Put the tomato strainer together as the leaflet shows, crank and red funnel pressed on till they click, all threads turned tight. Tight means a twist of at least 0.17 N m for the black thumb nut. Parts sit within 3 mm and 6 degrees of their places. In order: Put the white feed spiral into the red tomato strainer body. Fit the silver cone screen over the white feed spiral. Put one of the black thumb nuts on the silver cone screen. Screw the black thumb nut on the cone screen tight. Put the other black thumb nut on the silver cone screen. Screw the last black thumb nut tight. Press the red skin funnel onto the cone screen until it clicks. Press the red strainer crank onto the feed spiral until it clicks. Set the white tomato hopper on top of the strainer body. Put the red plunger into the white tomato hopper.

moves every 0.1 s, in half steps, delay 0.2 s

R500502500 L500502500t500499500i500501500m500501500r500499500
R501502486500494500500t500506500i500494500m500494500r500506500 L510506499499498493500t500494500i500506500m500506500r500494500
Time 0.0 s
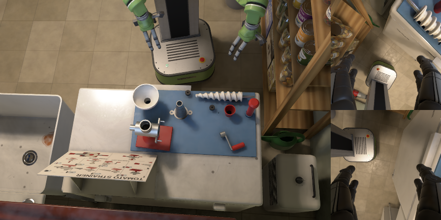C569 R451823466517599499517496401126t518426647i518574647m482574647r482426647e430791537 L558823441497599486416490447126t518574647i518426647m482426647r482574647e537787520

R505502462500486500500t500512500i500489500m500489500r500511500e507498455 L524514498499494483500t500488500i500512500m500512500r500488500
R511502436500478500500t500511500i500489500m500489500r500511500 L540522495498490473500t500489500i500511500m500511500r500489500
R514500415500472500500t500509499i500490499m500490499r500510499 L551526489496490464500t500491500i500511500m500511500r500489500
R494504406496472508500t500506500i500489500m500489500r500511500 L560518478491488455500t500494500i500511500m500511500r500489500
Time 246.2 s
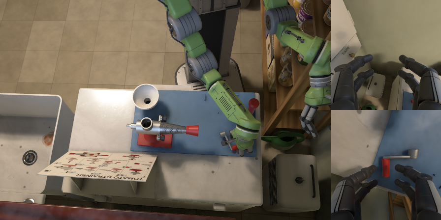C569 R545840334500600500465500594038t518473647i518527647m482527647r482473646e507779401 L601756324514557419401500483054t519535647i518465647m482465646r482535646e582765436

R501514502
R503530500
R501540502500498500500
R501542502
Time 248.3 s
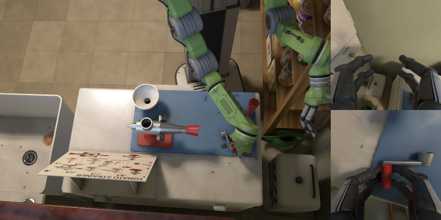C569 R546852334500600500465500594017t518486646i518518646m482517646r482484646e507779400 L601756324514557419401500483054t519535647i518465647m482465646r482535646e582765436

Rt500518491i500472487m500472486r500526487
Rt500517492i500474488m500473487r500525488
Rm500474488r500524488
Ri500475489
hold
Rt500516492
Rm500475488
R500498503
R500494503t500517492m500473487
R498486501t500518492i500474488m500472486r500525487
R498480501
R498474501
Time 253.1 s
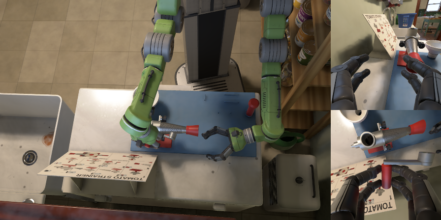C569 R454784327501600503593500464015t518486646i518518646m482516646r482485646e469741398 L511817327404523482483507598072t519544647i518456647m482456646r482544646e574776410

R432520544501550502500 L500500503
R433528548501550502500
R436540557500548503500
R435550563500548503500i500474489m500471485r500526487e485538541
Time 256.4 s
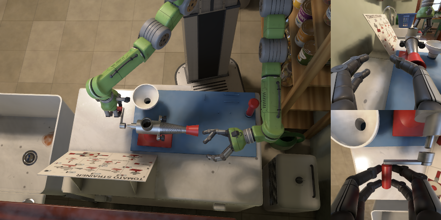C569 R412823373500600503494503400016t518487646i518518647m482516646r482485645e462766429 L511817327404523482483507598042t519515646i518456647m482456646r482567648e574775410

L504500502
hold
hold
hold
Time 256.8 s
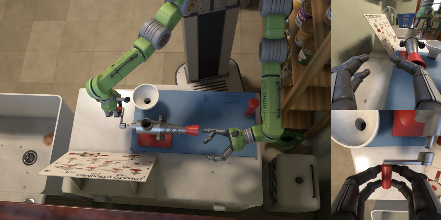C569 R412823373500600503494503400016t518487646i518518647m482516646r482485645e462766429 L511817327404523482483507598042t519515646i518456647m482456646r482573647e574775410

R503500503 L491504502
R503498503499500498500 L483504504
R507498502 L478504505
R510500502 L478504505
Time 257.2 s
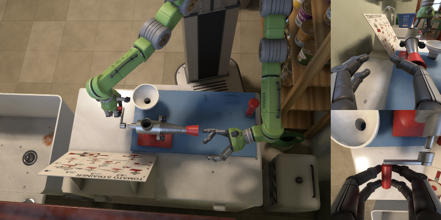C569 R412823373500600503494503400016t518487646i518518647m482516646r482485645e463766429 L510817327404523482483507598042t519515646i518456647m482456646r482574647e574775410

R511502501 L478504505
R511500501 L478504505
R511500501 L478504505
R511500501 L479504502
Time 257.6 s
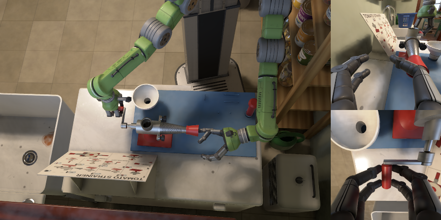C569 R413823373500600503494503400016t518487646i518518647m482516646r482485645e463766430 L505818327404523482483507598042t519515646i518456647m482456646r482574647e572776410

R511500501 L477504504
R510500502 L480502504
L488502505
hold
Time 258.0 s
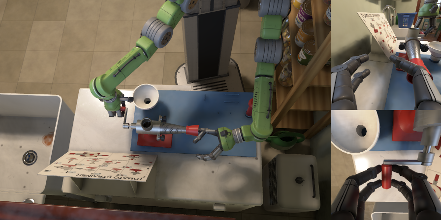C569 R416823373500600503494503400016t518487646i518518647m482516646r482485646e464766430 L500819328404523482483507598042t519515646i518456647m482456646r482574647e570775410

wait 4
R504500502t500516493m500471485
hold
hold
hold
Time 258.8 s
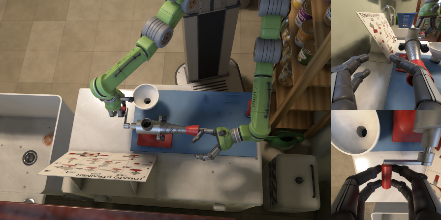C569 R416823373500600503494503400016t518486646i518518647m482516646r482485646e465766431 L499819328404523482483507598042t519515646i518456647m482456646r482574647e569776410

Rt500484500i500511501
Rt500486498i500517503
Rt500487497i500518503
Rt500490499i500518501
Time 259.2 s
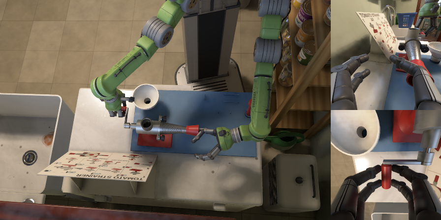C569 R416823373500600503494503400024t518481645i518521647m482516646r482485646e465766431 L499819328404523482483507598042t519515646i518456647m482456646r482574647e569776410

Rt500497501i500518500
Rt500500502i500518499
Ri500518498
Rt500502501i500514498
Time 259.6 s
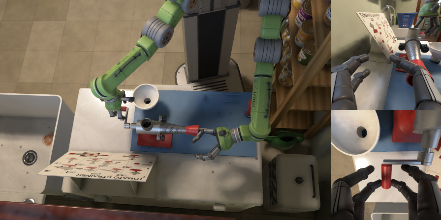C569 R416823373500600503494503400059t518469645i518544649m482516646r482485646e465766431 L499819328404523482483507598042t519515646i518456647m482456646r482574647e569776410

Ri500510499
hold
hold
Rt500499501i500505500
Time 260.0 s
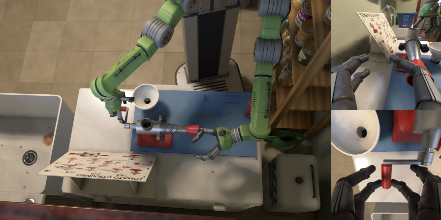C569 R416823373500600503494503400073t518472646i518561648m482516646r482485646e465766431 L499819328404523482483507598042t519515646i518456647m482456646r482574647e569776410

Ri500505500
Ri500505500
Ri500505499
Ri500506499
Ri500506499
hold
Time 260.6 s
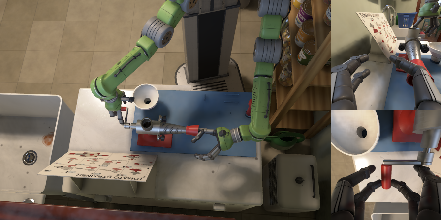C569 R416823373500600503494503400082t518471647i518569647m482516646r482485646e465766431 L499819328404523482483507598042t519515646i518456647m482456646r482574647e569776410

hold
hold
R503502503 L494502502
R504502502 L490502503
R507500502 L487502503
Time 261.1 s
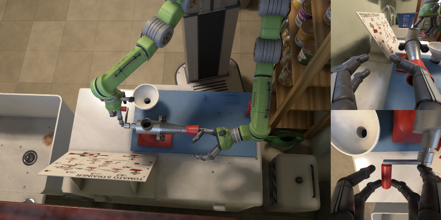C569 R416823373500600503494503400088t518471647i518575646m482516646r482485646e465766431 L499819328404523482483507598042t519515646i518456647m482456646r482574647e569776410

R508500501 L487502503
R513500500 L485500504
R517500499 L481502506
R520502499i500502499e510506505 L475502505r500500501
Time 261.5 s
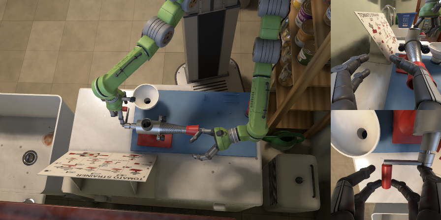C569 R418823373500600503494503400088t518471647i518575646m482516646r482485646e465766431 L497819328404524482483507598042t519515646i518456647m482456646r482574646e568775410

R523502499i500504499e510512505 L470502505e491508511
R526504497i500506498e510510505 L465502506r500500501e485504513
R529504497i500507497e508506504 L464504507e484506516
Ri500509495e508504504 L464504507
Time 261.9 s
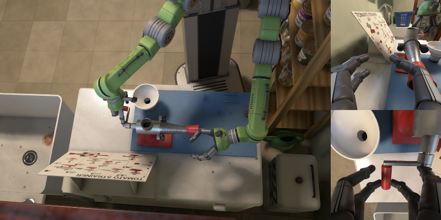C569 R419822373499600503491503400088t518471647i518574647m482516646r482485646e466767432 L496819328404525486487508599042t519515646i518456647m482456646r482574647e568774408

R523506496i500510494 L468506509
R509504498 L481506506
R497504500 L495506504
R491502502i500503499 L508506501r500501499
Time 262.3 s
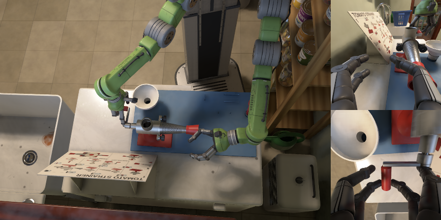C569 R419823373499600503489503401087t518471647i518574646m482516646r482485646e467768432 L496819329404526489490508599042t519515646i518456647m482456646r482573647e567772406

R491502502i500502500 L520504499
R493500504i500496503 L531500497r500501498
R493500504i500494504 L540498498r500501499
R491500505 L546496498
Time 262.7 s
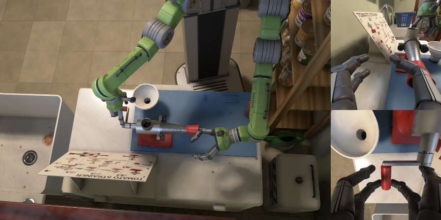C569 R418823372501600503493503400091t518471647i518578645m482516646r482485646e465768431 L499819328404524484485507599042t519515646i518456647m482456646r482574647e568775409

R490500503i500494503 L549494496r500500501
L547494497
L543494498
R491500505 L526496499
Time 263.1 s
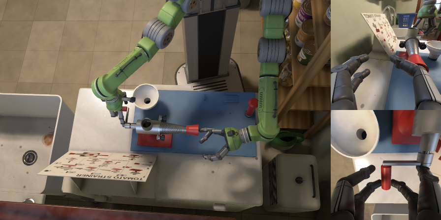C569 R418823372501600502494503400086t518471647i518573648m482516646r482485646e465768431 L509818327404523482483507598042t519515646i518456647m482456646r482575646e573776411

Ri500507496 L508498501
hold
hold
Ri500506496 L497502503
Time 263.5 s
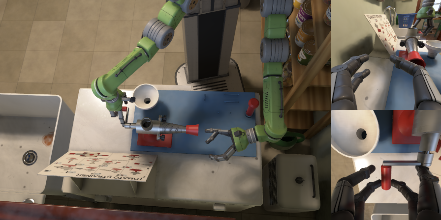C569 R417823372501600502494503400087t518471647i518574647m482516646r482485646e465768431 L514817327404523482483507598042t519515646i518456647m482456646r482574647e575776411

Ri500506495
Rt500502500i500491502m500501501r500498501 L498488501t500526500i500504500m500504500r500469501
Ri500484503 L500466503500498500500
Rt500502500i500481503 L515450503503490497500r500473498
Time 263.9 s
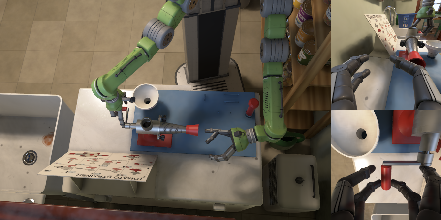C569 R417823372501600503494503400092t518471647i518579643m482516646r482485646e465768431 L514817327404523482483506598043t519516646i518456647m482456646r482573647e575776410

Ri500486501 L539446503506480498500t500506500
Ri500488500 L566442504507468496500t500501500
Ri500488500 L588440505510456497500
R504486502i500488500 L598438504512450495500
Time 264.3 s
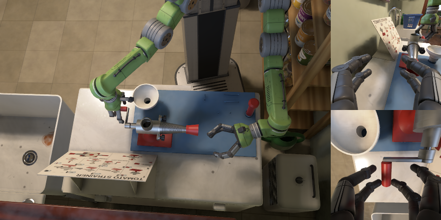C569 R416823373501600503494503400070t518473647i518559647m482518647r482482647e465768430 L519807327407526473473504596064t519540647i518460647m482460646r482541647e576778418

R503464500i500488500 L598438504512448495500e510510578
R508442494503500503500i500488500e498480491 L596438502512448495500e506504566
R518428485505502503500i500488500e497482481 L595440501512448495500e504498554
R541428465510504505500i500488500e500474469 L597440500512448495500e502498527
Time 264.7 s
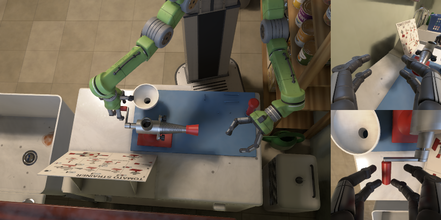C569 R416818373500600503494503400055t518473647i518544647m482518647r482482647e465767430 L539793326424533445441498581064t519540647i518460647m482460646r482540647e579781436

R570440441516506507500i500488500 L598440498512448492500
R596456427519506510500i500492500m500510500r500491500 L598440498512448492500
R608470430514506514500e528466450 L598440498513448494500
R617484440506504519500r500492500 L598440498513448494500
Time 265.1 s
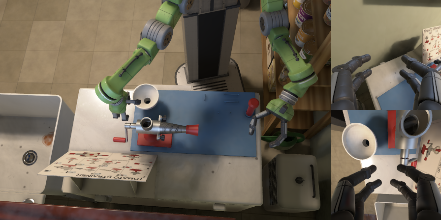C569 R427804363495599512491511401041t518473647i518530647m482517647r482482647e465761424 L560780326450542424415495553064t519540647i518460647m482460646r482540647e580781445

R623498451497504524500e551510486 L597440500512448492500
R627510464487502524500e554526505 L592444501512450492500
R630516474478500524500e554538520 L587446500512452492500e505458475
R632520486471498522500 L574452498510458494500e502454475
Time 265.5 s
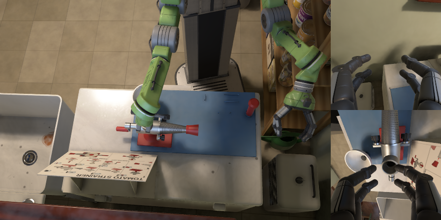C569 R452801351480597514486512402038t518473647i518527647m482527647r482473647e473757417 L582768325482550415402496518064t519540647i518460647m482460646r482540647e580775445

R632524496464496520500 L561462498509464495500
R624526508456496513500 L547472500507472496500
R612526518448498507500 L534478500505480496500
R579522525443504501500 L520488502503488497500
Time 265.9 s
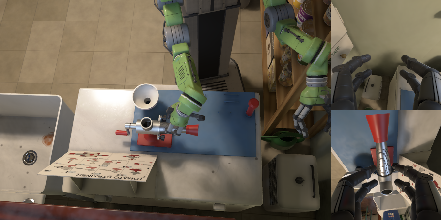C569 R479805348465593492487487402038t518473647i518527647m482527647r482473647e484766423 L597758325507556418401498490064t519540647i518460647m482460646r482540647e581767440

R532516525444512495500 L507496502
R489510525447518490500
R463506521453522488500
R456502516461522488500
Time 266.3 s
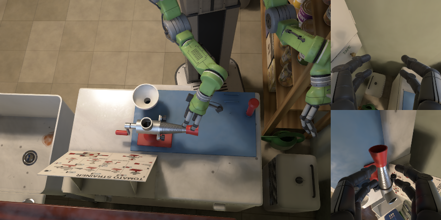C569 R493808351463583459482450415038t518473647i518527647m482527647r482473647e483776441 L602756325514558419401500483064t519540647i518460647m482460646r482540647e582765437

R460500515468518490500
R469500513474514494500
R477502509481510496500
R485504504489506496500
